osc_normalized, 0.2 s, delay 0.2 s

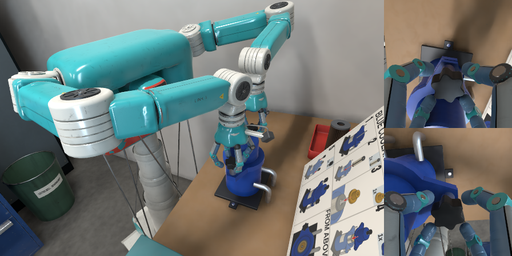R 426 20 181, -1 0 -100, -54 -84 1, 47, tips 0 -30 123, 30 0 123, 0 30 123, -30 0 123. L 376 188 181, 0 0 -100, 32 95 0, 48, tips 0 31 123, 30 0 123, 0 -31 123, -30 0 123. Base. Camera 713 -342 596, -64 54 -54, 69 71 -12

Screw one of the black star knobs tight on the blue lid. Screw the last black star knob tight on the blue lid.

[0.000, 0.000, 0.000, 0.000, 0.000, 0.000, 0.72, 0.000, -0.026, -0.005, 0.012, 0.000, -0.009, 0.000, 0.020, -0.005, -0.013, 0.000, -0.010, 0.000, 0.000, 0.000, 0.000, 0.000, 0.000, 0.67, 0.000, 0.043, 0.002, 0.012, 0.000, -0.004, 0.000, -0.007, 0.001, 0.000, 0.000, 0.000, 0.000, 0.000, 0.000]
